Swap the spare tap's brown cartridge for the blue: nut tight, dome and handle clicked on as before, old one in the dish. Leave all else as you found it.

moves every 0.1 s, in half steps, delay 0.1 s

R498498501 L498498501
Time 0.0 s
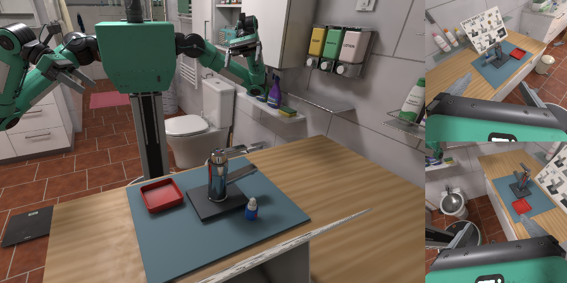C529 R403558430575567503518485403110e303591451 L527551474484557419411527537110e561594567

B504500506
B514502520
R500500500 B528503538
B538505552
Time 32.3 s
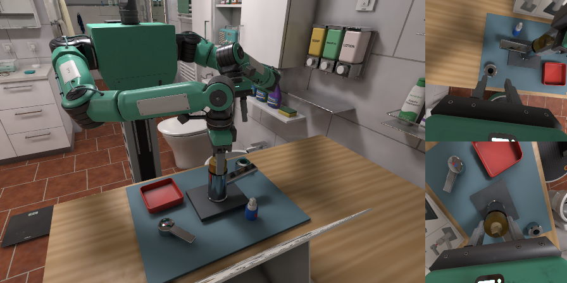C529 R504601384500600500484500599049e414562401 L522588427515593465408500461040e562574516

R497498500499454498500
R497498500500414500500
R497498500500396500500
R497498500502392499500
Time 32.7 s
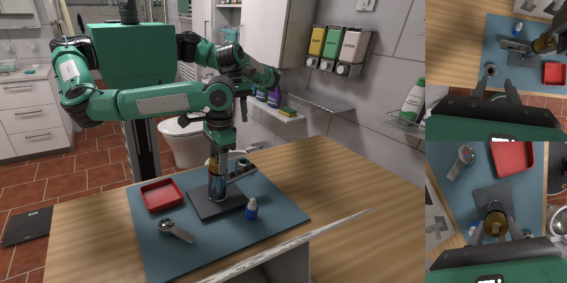C529 R504601384500600500452500588049e413561401 L522588427515593465408501461040e562574516

R496498501502390499500
R496498501500390500500
R496498501500390500500
R496498501500390500500e504496502
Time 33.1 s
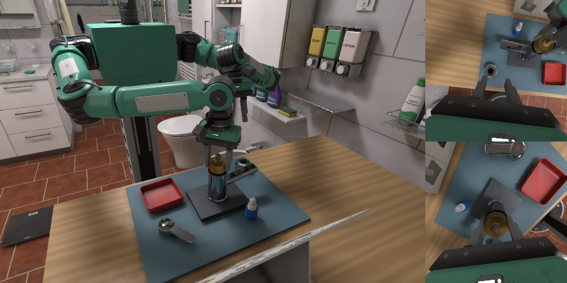C529 R504601384500600500401500515049e413557399 L522588427515593465408500461040e562574516

R496498501500392500500
R496498501502392499500
R496498501502390499500
R496498501502390499500
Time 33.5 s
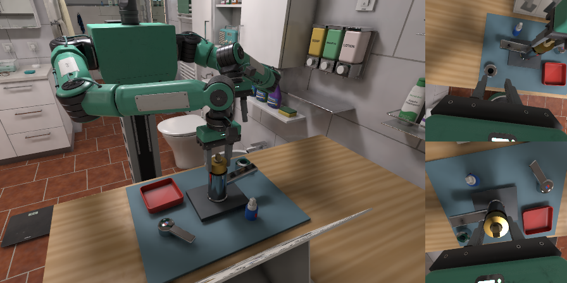C529 R504601384500600500415500447049e412557399 L522588427515593465408500461040e562574516

R496498501502390499500
R496498501502390499500
R496498501502390499500
R496498501502390499500
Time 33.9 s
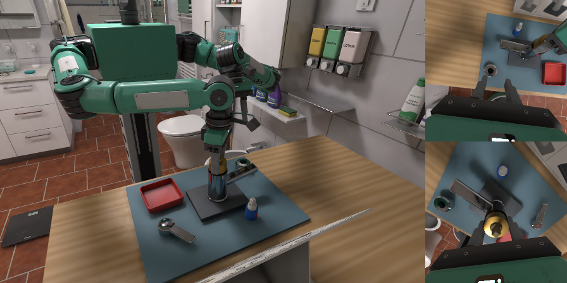C529 R504601384500600499482499402049e412554399 L522588427515593465408500461040e562574516

R494498500502390499500
R494498500500392500500
R494498500500392500500
R494498500500390500500
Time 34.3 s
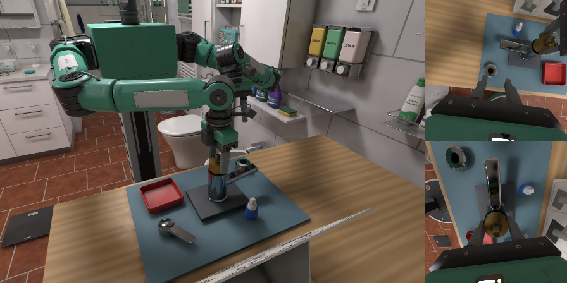C529 R504601384500600500560499420049e412552398 L522588427515593465408500461040e562574516

R494498500500390500500
R496498498500390500500e507504505
R496498498500392500500
R496498498500390500500
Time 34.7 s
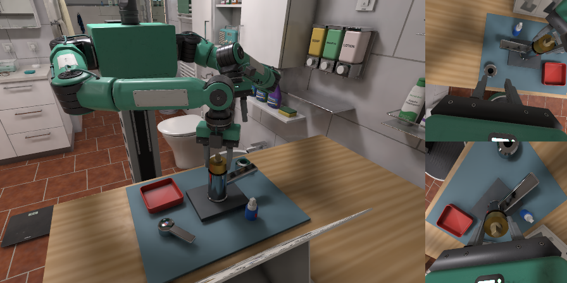C529 R504601384500600500599500489049e411552398 L522588427515593465408500461040e562574516

R496498498500390500500
R496498498500392500500
R496498498500392500500
R496498498500398500500
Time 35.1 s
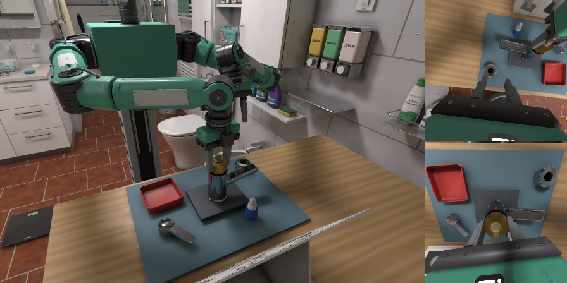C529 R504601384500600500576500565049e412551398 L522588427515593465408500461040e562574517

R496498498500436500500
hold
R497498500500496500500
hold
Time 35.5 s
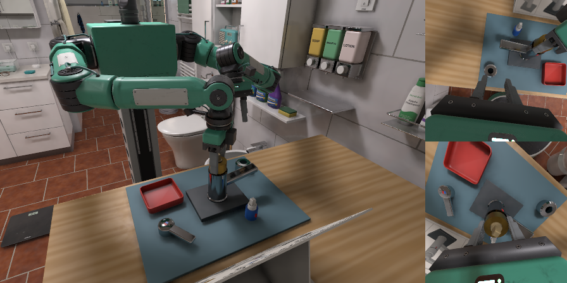C529 R504601384500600500536500593049e412550398 L522588427515593465408500461040e562574517

hold
R497498500500502500510
R497498500500502500508
hold
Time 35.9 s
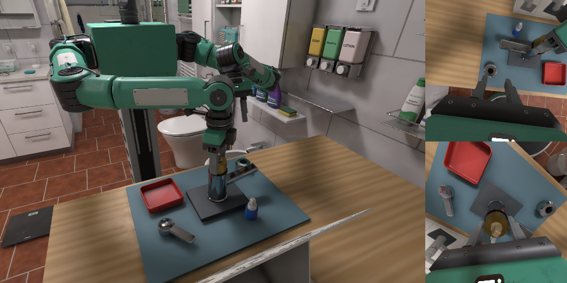C529 R504601384500600500536500593057e412550398 L522588427515593465408500461040e562574517

hold
R496496501500508500500
R496496501500546500500
R496498501500586500500
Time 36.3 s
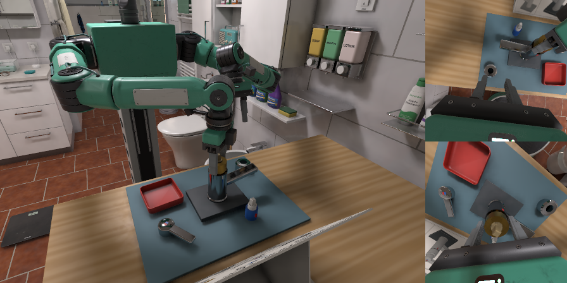C529 R504600384500600500549500587057e412550398 L522588427515593465408500461040e562574517

R497500503500606500500
R498498501500608500500
R498498501500608500500
R496498501500610500500e505512503
